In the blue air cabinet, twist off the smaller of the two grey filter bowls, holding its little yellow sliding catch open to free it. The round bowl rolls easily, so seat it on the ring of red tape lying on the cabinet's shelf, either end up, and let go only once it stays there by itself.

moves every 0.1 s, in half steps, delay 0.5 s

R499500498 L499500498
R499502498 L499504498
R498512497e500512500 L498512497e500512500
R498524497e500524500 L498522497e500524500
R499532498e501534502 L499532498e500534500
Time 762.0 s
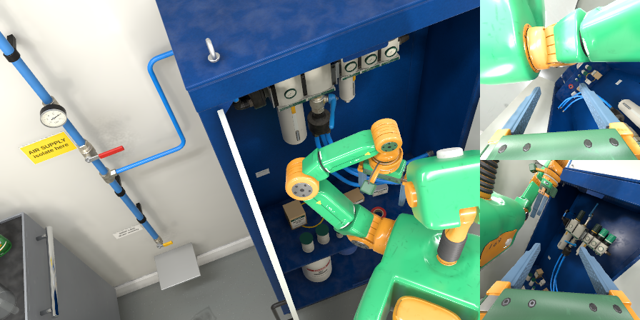C554 R602754396411508546539459583080e646796351 L533760396500600500411500546080e489725391

R499542498e500542500 L499544498e498540501
R499552498e496548495 L499552498e496546501
R498550497e498548497 L499548498e496544501
R498542497e500542500 L498542497e498542501
R498538497e501538502 L498540497e500540500
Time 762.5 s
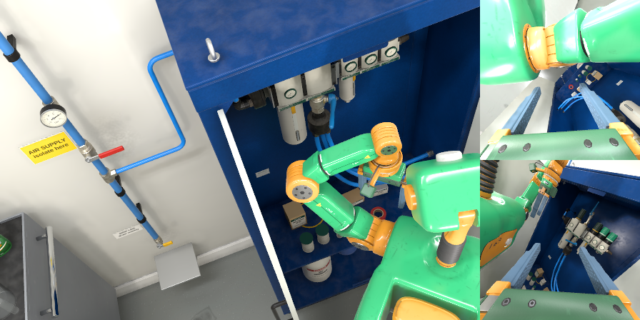C554 R602758396411508546539459583080e646799351 L533764396500600500411500546080e488728392

R499540498e500540500 L499540498e500540500
R499538498e501538502 L499538498e500540500
R499538498e501538502 L499538498e500540500
R499540498e500540500 L499540498e500540500
R498542497e499542498 L498542497e500540500
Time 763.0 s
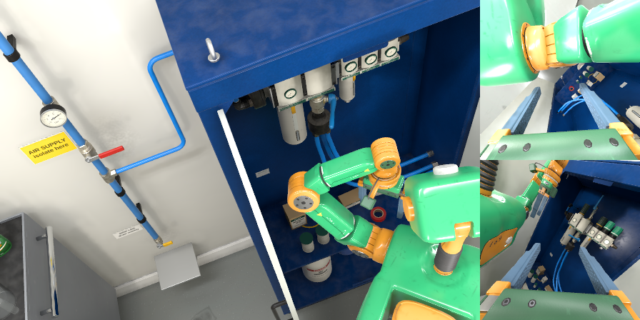C554 R602771396411508546539459582080e646812350 L533777396500600500411500546080e488740392

R498538497e500538500 L498538497e500540500
R499536498e501536502 L499536498e501538502
R499536498e501536502 L499538498e501538502
R499538498e500538500 L499540498e500540500
R499540498e500540500 L499540498e500540500
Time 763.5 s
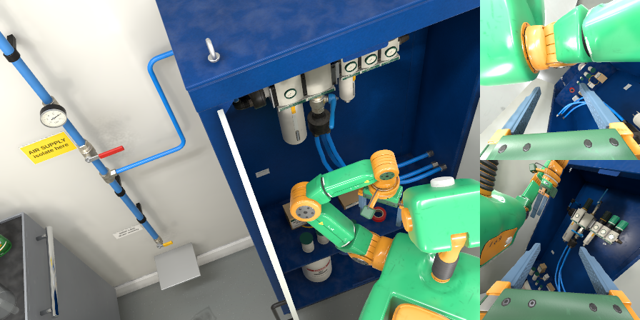C554 R602782396411508546539459583080e646823350 L533788396500600500411500546080e488751392

R499542498e500542500 L499540498e500540500
R498538497e501540502 L499538498e502540499
R498530497e505532504 L498530497e503538498
R499520498e505522504 L498520497e503528498
L499510498
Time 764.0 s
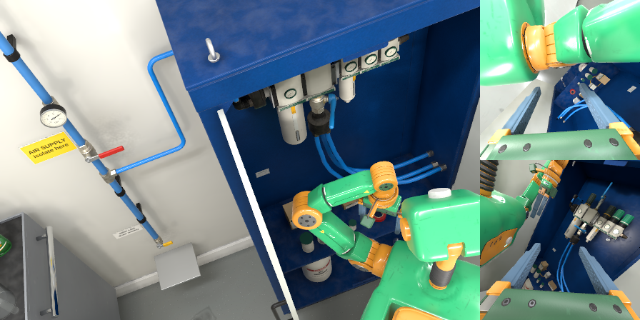C554 R602793396411508546539459583080e646833350 L533799396500600500411500546080e488762392

hold
hold
hold
L507496500490490497460
L517490500478480494460
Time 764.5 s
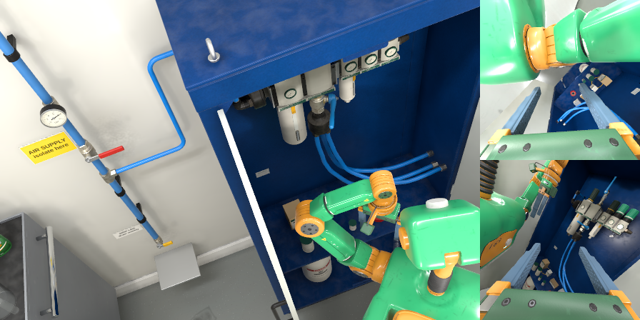C554 R602801396411508546539459583080e646843351 L533807396500600500411500546080e488772391

L526484506467470489460
L531480512461460487460
L530478518457456484461
L530478520455456483500
L529478523456456480500
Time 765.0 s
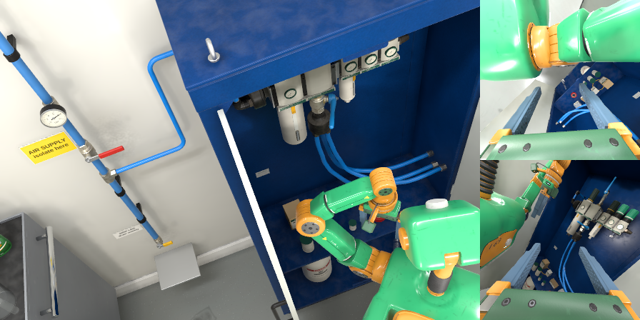C554 R602801395411508546539459583080e646843351 L534806396502600495409504541067e489772392

L527478527458456479500
L525478531458456479500
L523478532458456479500
L523478535456458477500
L521478536458458476500
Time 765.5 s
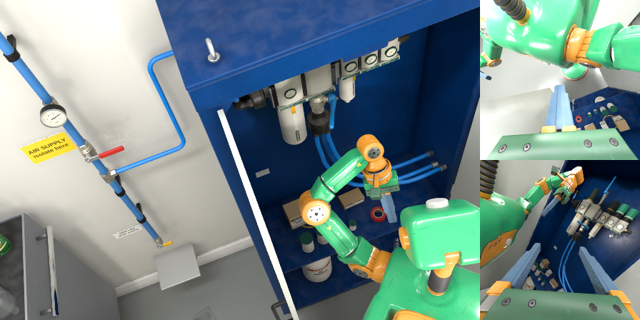C554 R602801396412508546539459582080e646843351 L543801401524589460403525498000e492773399

L521478539458458476500
L519478540458458476500
L518476541457458474500
L516478543458460473500
L514478547458460473500
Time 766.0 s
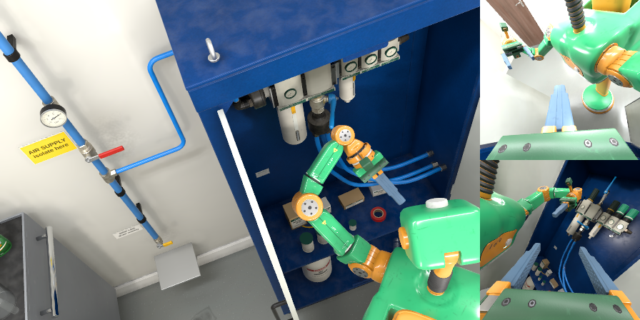C554 R602801396412508546539459583080e646843351 L550794411560559446421532448000e487781406

L511480549457460472500
L511482549460462472500
L512482548460466472500e510632527
L510480552458466469500e518618514
L505480558458462466500e511588492
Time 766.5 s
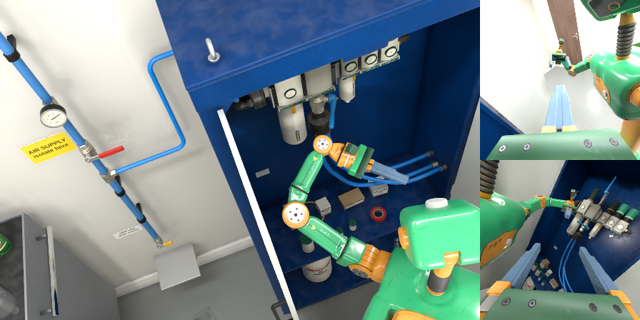C554 R601801396411508546539459583080e646843351 L555788423589520459456517412000e478794407

L499482557460464465500e506564481
L499482553461468464500
L499484553464470464500
L498486551465472466500
L496488550468476466500
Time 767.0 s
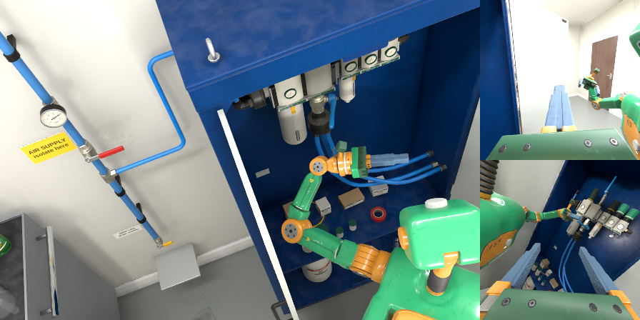C554 R602801396411508546539459583080e647843351 L557783438598481492490487401000e477824410

L495490548470476465500
L494490549471478464500
L492492550472478461500
L490492551471478457500
L487494554472478454500
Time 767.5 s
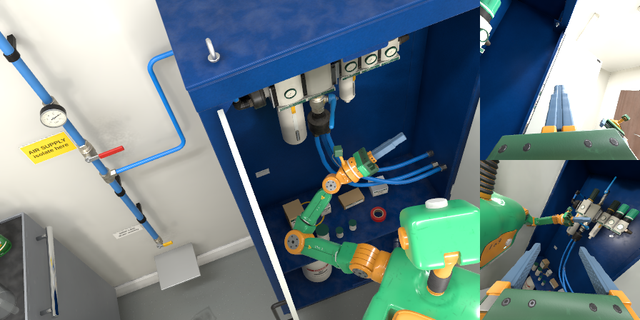C554 R601801396411508546539459583080e646843351 L557778453583454530507454412000e477835406

L487494557474480450500
L487496557476482446500
L487496554479484444500
L488498551481486442500
L485500548484488440500
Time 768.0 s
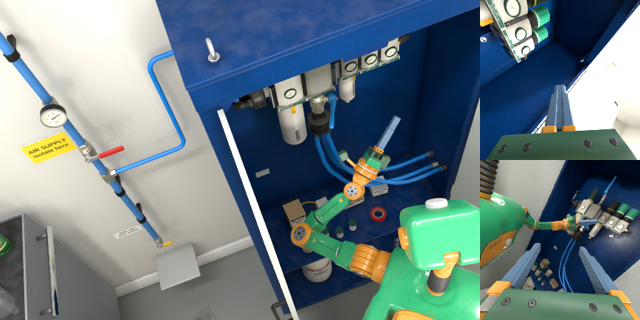C554 R601801396412508546539459583080e646843351 L554776467553439559500430428000e482837411

L483504545488488439500e621504504
R498500497 L482506540492490441500e602486500
L484506536494492445500e586476499
L483508532497494445500e571468503
L483510527501494447500
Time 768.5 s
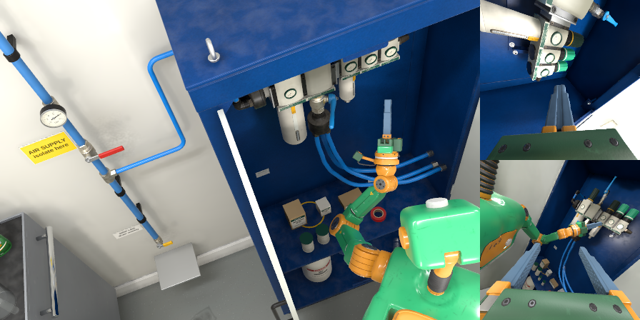C554 R602801396412508546539459583080e647843351 L550775483507437577469425442000e511849421

L482512523504496448500
L481514519507496448500
L481516514510496446500
L479518512511498447500
L482516506510498456500
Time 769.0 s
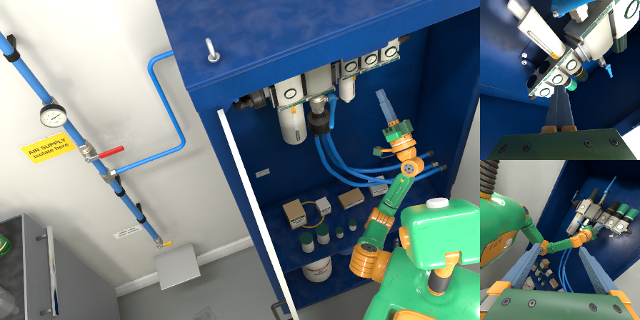C554 R602801396412508546539459582080e646843351 L545777493468447579438449440000e537846421

L486512501508498467500
L492508499505500484500
hold
hold
L497500500499500498500
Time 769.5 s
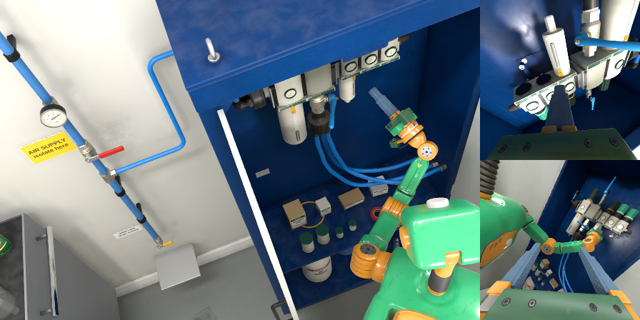C554 R602801396412508546539459582080e646843351 L541782498442463572425489434000e548834423

hold
hold
hold
hold
L493500497
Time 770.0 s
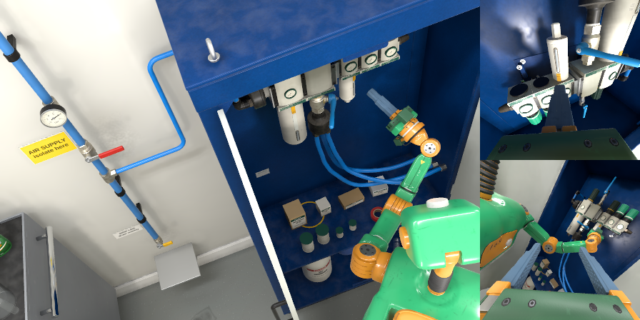C554 R602801396411508546539459583080e646843351 L540783498438467571425500434000e549831423

L492500496
hold
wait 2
L481490521
L465482543500498500500
L461482545
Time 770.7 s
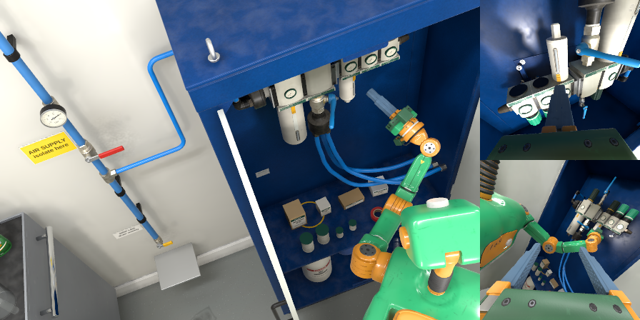C554 R602801396411508546539459583080e646843351 L539783498437467571425500434000e549831423

L465484537
L472490526
L479494515
L481496511
L478500514
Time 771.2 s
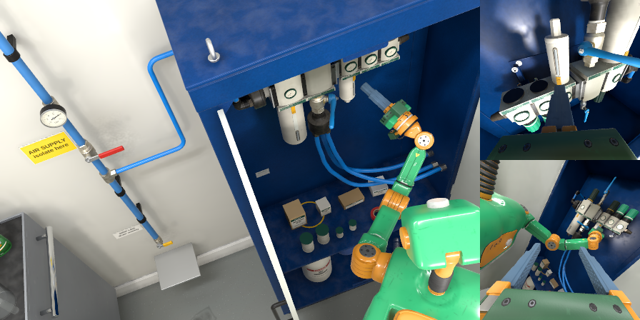C554 R602801396412508546539459582080e646843351 L535780504437467570426500433000e547827425

L478504514
L479508515
L476514515
L476520515
L476522515
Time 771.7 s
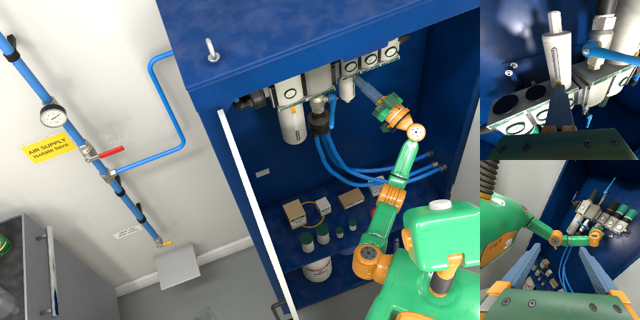C554 R603801394412507546539459582080e647843351 L531778508437467570426500433000e545821428

L477520516
hold
L477512516
L479512515
hold
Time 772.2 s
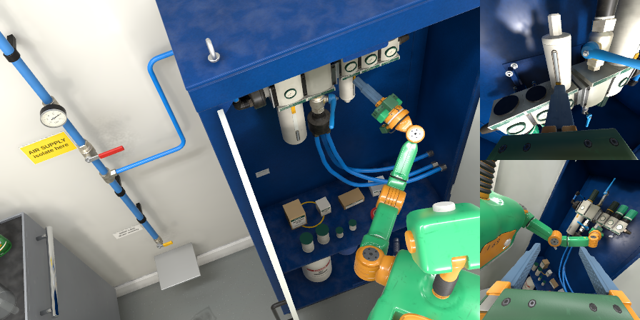C554 R603801394411507546539459582080e646843351 L531780508437466570425500433000e543822428

L481512514
L492516503
L504520492498500497540
L505530494495500496540
L500524497496498498540
L495516496499500498540
L486512501500500497526
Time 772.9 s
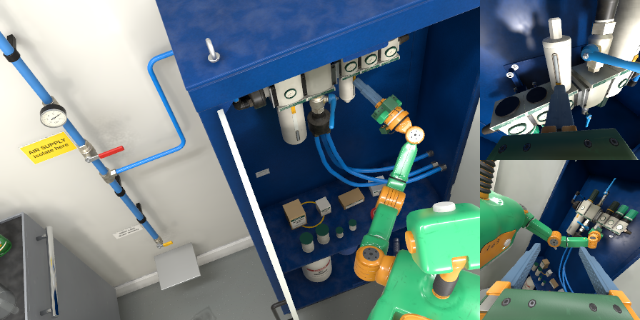C554 R602801394411507546539459582080e646843352 L531780508438465570425500434000e543823428

L478506511
L476498518
L470492527
L467488529
L474488522
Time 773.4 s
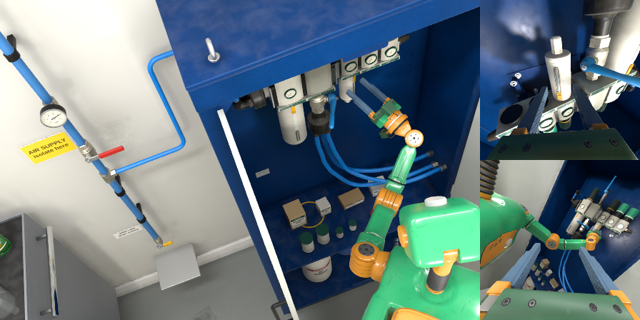C554 R602801396412508546539460583080e646843351 L530787509437468571426500433060e544828427

L481490514
L489494505
hold
hold
hold
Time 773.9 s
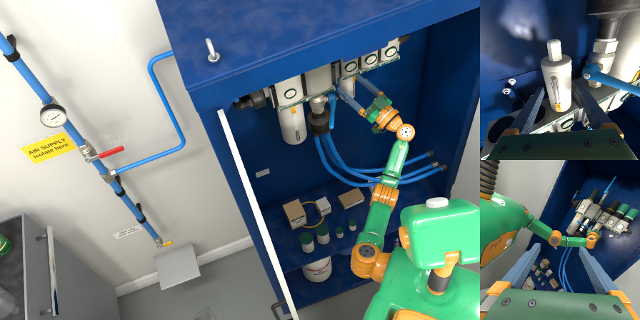C554 R602801396411508546539459583080e646843351 L524786515436469570426500433066e541822429

hold
L498500494
hold
L498500494
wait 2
L498500494500500500460
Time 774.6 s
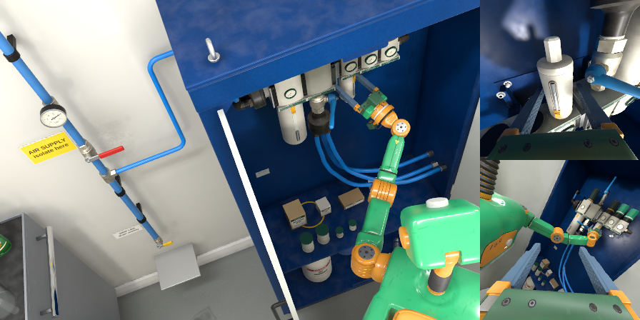C554 R602801396411508546539459583080e646843351 L521784517436469570426500433066e540818430

L498498494500500500460
L496500495500500500460
L493498493500500500490
L495500494500502500490
L496500495500510500490
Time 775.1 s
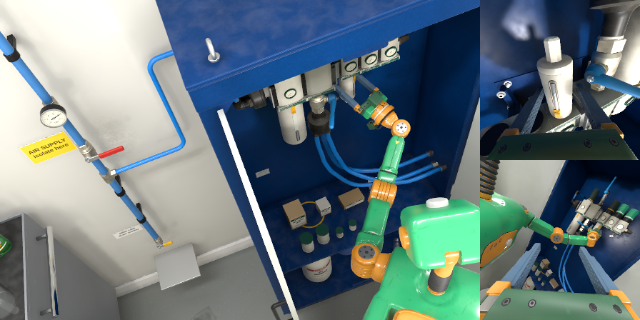C554 R602801396411508546539459583080e646843351 L522785517436469570426500433066e540819430

L499500498500520500500
L502500499500528500500
L502498499503534500500
L500498497503536500500
L501498494503532500500
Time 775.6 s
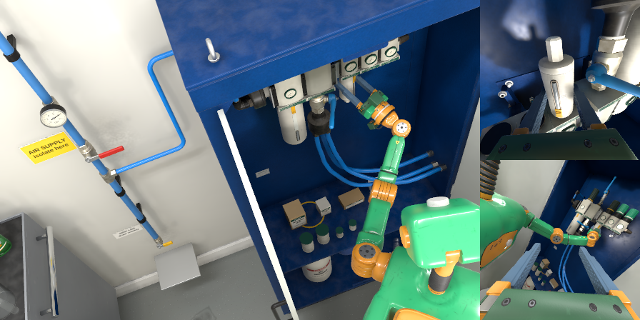C554 R602801396411508546539459583080e647843351 L522785517437469571425500433047e540820430

L500496493504524499500
L500496493504516499515
L497496492
hold
hold
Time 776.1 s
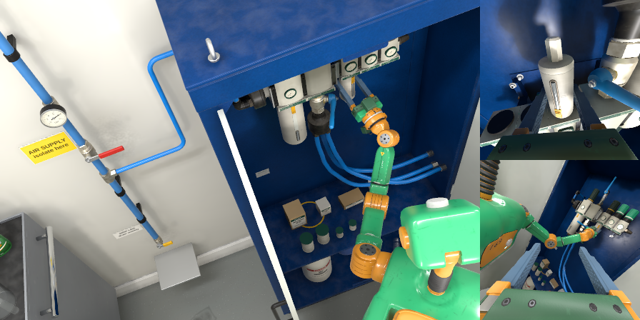C554 R602801396411508546539459583080e646843351 L523785518458470586410499456047e534834428

L500500500499498498500
L497502500499484498500
L495502496500470500500
L496500495500466500500
L495498494499464498500
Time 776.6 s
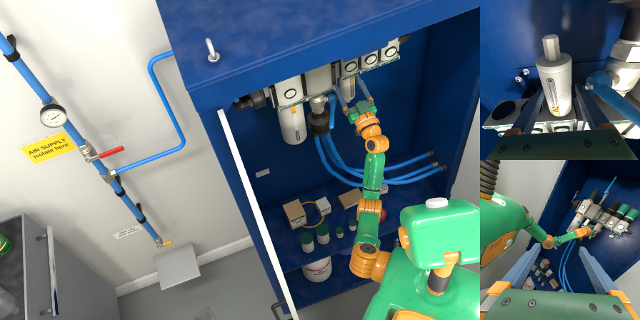C554 R601801395411508546539459583080e646843351 L523784518470468590405500468062e531838428

L494500495499464498500
L493498493500468500500
L494498492500482503500
L495500494498494501500
hold
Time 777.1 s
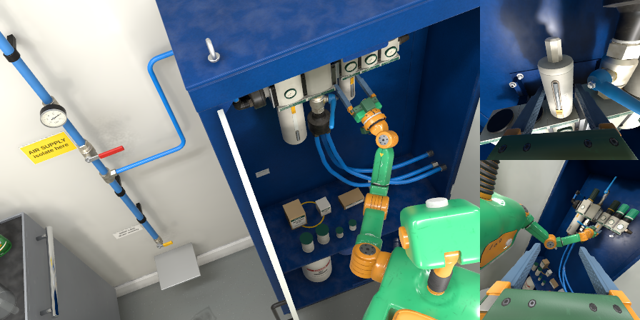C554 R602801396411508546539459583080e646843351 L523785518454469583413500451062e536832428

hold
hold
hold
hold
L498502497
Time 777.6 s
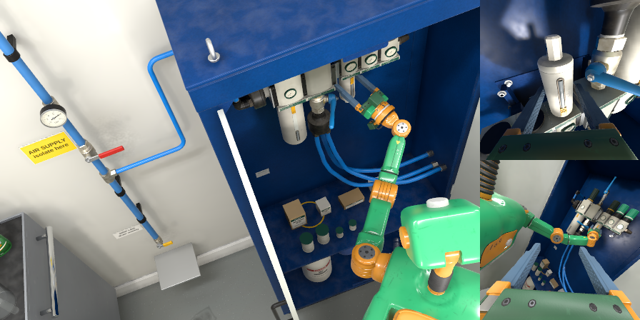C554 R602801396411508546539459583080e646843351 L522784517436468570426500433062e541818430

hold
hold
hold
L498500497500500500460
L498500497500500500460
L498498494500500500460
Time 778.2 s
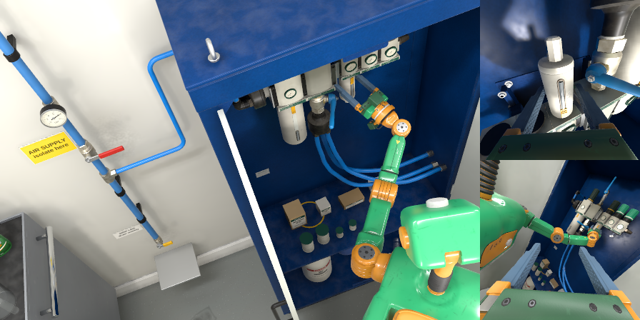C554 R602801396411508546539459583080e646843351 L522785517436469570426500433062e541818430

L498498494500500500490
L499500496500506500490
L500500497500516500490
L502500499500524500500
L504500499502530499500
L503500498503534500500
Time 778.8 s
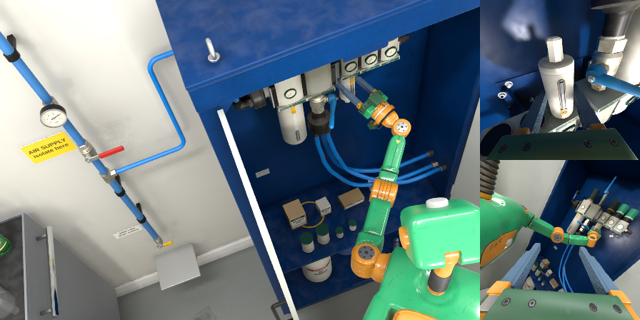C554 R602801396411508546539459583080e646843351 L522785517436469570426500433046e541817430

L503500498503534500500
L502498496504530499500
L501498494504526499500
L500498493504522499500
L500498493504516499500
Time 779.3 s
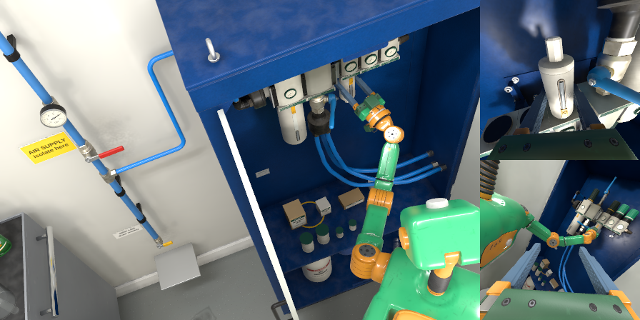C554 R601801395411508546539459583080e646843351 L523785518449470581415500447046e538829429

L500500493503510500500
L499504491
L497504492
hold
hold
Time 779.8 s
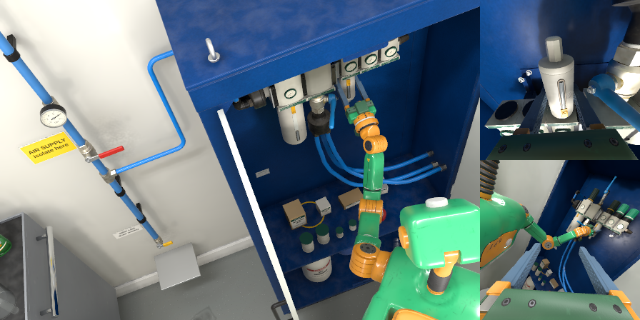C554 R602801396411508546539460583080e646843351 L524785519475469592403500474046e531838427

hold
hold
L499498496
hold
L501496494
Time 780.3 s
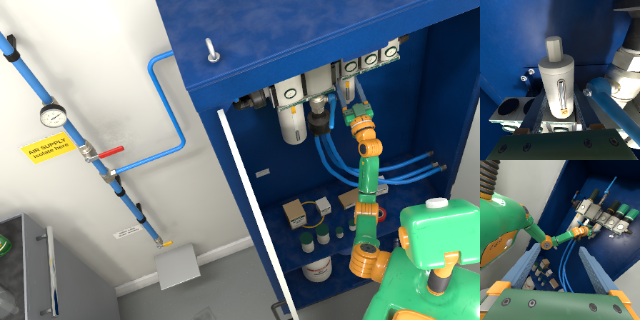C554 R601801395411508546539459583080e646843351 L524786518479468593402500478046e528840427

hold
hold
hold
L500510500500496500500
L500522503500492500500
L498538501500488500500
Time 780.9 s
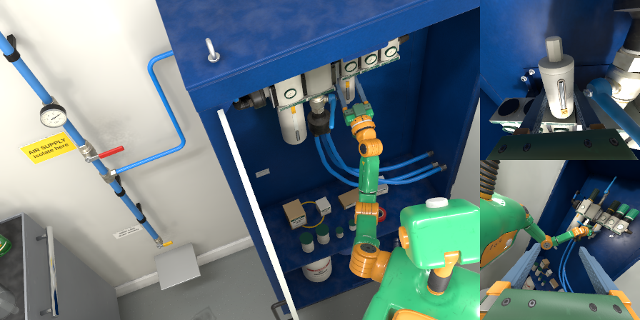C554 R601801396411508546539459583080e646843351 L524786518479469593402500478046e529840427

L497550500500484500500
L497556500499480498500
L500558497496482501500
L507564490486488515500
L512572486477492529500
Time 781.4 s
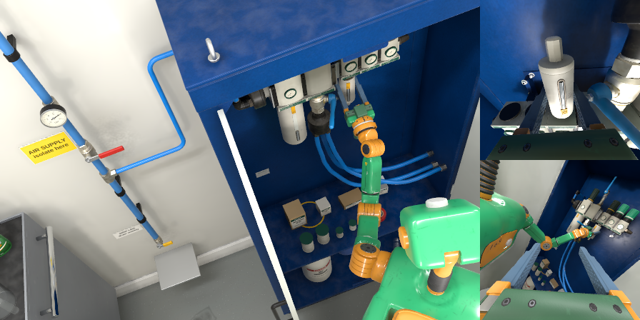C554 R601801396411508546539459583080e646843351 L524790519475468592403500474046e530841426

L519574481469494540500
L525574477465496547500
L530572473466498552500
L533572474467500553500
L533570474469502557500
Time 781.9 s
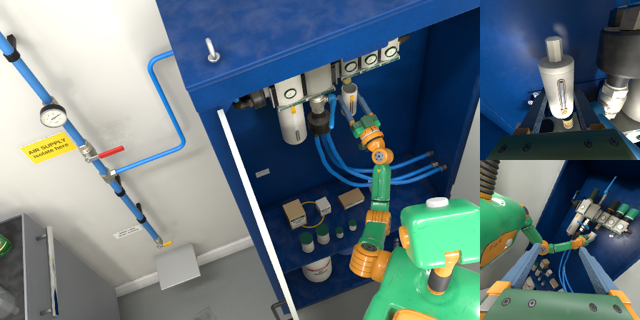C554 R602801396411508546539459583080e646843351 L525807518465472589409490461046e536846421

L533568474471504558500
L533566474471504558500
L533564474471506558500
L534564473473508559500
L534566473476508559500
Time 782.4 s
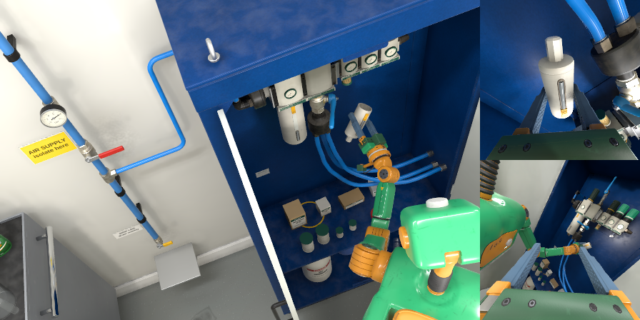C554 R602801396411508546539459583080e646843351 L533828512472487595427439470046e534856412

L534566473476510559500
L532564472476512559500
L532564472479514560500
L532564472481516558500
L532564472481516558500
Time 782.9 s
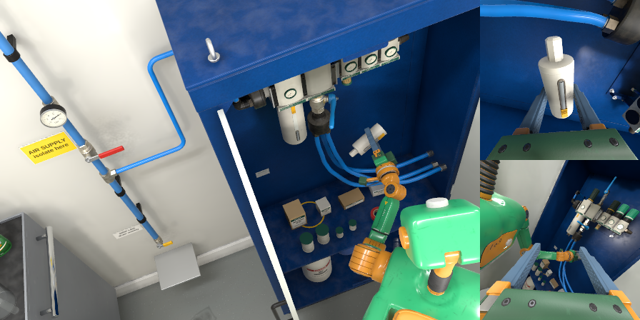C554 R602801396411508546539459583080e646843351 L543846505481500598471405495046e529862405

L532562472482518560500
L532564472483520559500
L532564472485520558500
L530564470486520559500
L529564472488522558500
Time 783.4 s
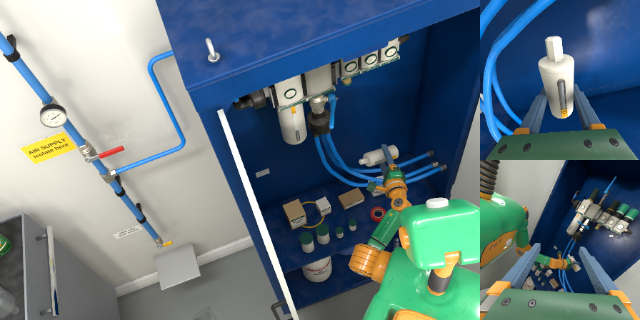C554 R602801396411508546539459583080e646843351 L552865497490513599528405515046e525865401

L527564473488524558500
L527566473488524558500
L527566473489526557500
L526564474492526553500
L518554477493520545500
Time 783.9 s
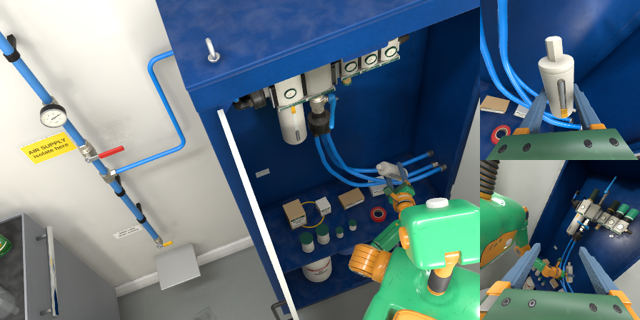C554 R602801396411508546539459583080e646843351 L561883490497524597577439517046e523866399

L511540485496514532500
L506520491497508517500
L501506494498504504500
hold
L497498500
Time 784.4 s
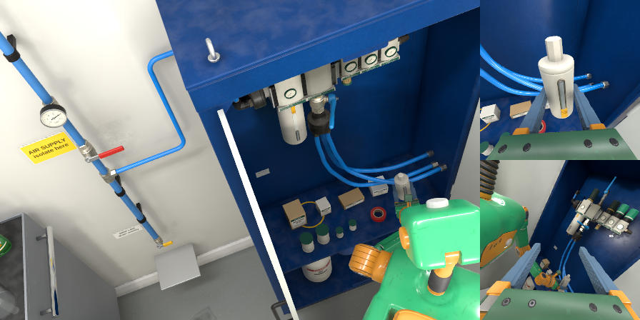C554 R602801396411508546539459583080e646843351 L568901483504533594599489500046e525866400

hold
hold
L498498501
hold
hold
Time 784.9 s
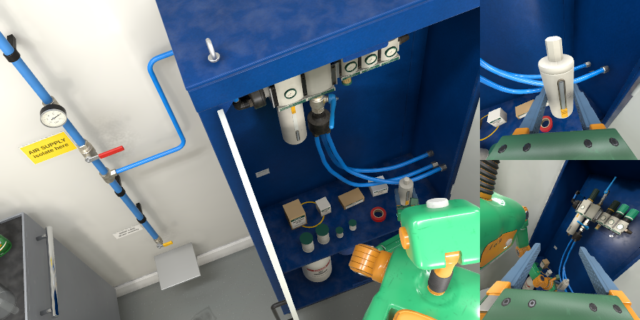C554 R602801396411508546539459583080e646843351 L570905481505536593600500494046e526865400

hold
R498504497 L497502500
R499512498e498512501 L497510500e504510499
R497522500e500522503 L499522498e503524498
R497532500e500534503 L499532498e503536500
R498542497e498542501 L499542498e504538502
R498550497e496548498 L499548498e507538503
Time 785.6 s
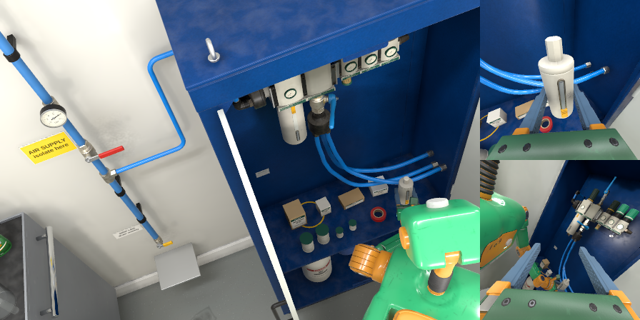C554 R602801396411508546539459583080e646843351 L570905482505536593600500494046e526865400

R496548498e498546497 L499546498e507538503
R499542498e500540500 L499540498e504538502
R499536498e501536502 L499534498e501538502
R497536500e501536502 L499536498e501538502
R496538498e501538502 L497536500e501540502
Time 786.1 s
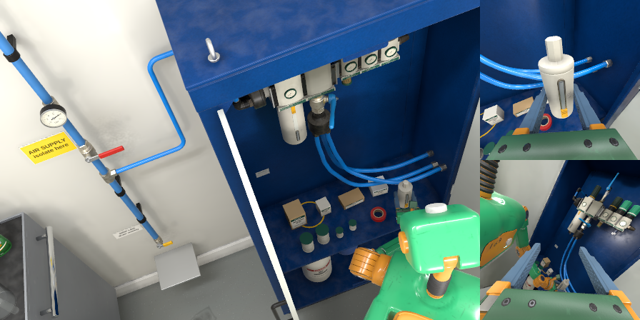C554 R602808396411508546539459583080e646850351 L570912482505536593600500494046e527872400

R498538497e501540502 L499536498e501540502
R499540498e501540502 L499538498e501540502
R499540498e501540502 L499540498e501540502
R498542497e498542501 L499542498e503540500
R498540497e500540500 L497538500e503540500
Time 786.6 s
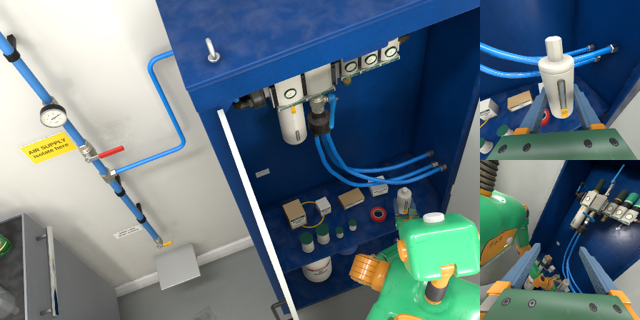C554 R602820396411508546539459583080e646862350 L570924482505536593600500494046e527883400

R497540500e500538500 L499536498e501540502
R497538500e501538502 L499536498e501540502
R499540498e500540503 L499540498e501540502
R499536498e501538502 L499538498e500540500
R496528498e504532505 L497528500e497540500
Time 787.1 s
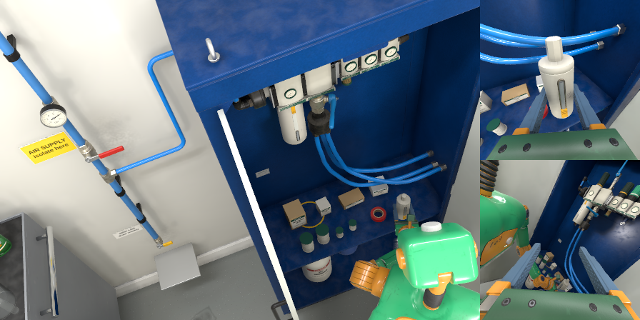C554 R602832395411508546539459583080e646873350 L570936482505536593600500494046e527894400

R496518498e504520505 L499516498e496530501
L499504498
hold
hold
hold
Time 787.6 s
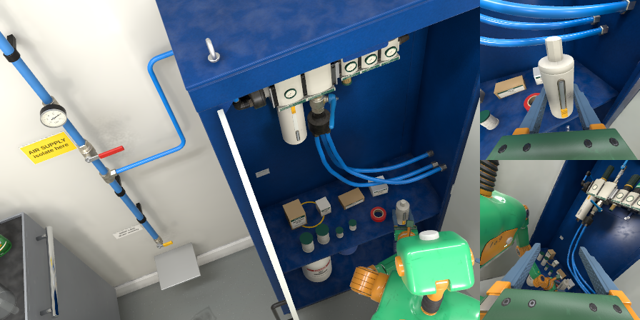C554 R602843396411508546539459583080e646884350 L570946482505536593600500494046e527905400

R499500498 L484498509502498499500
L467496519503494500500
L451496531504492499500
L438498537506490501500
L433502541507488500500
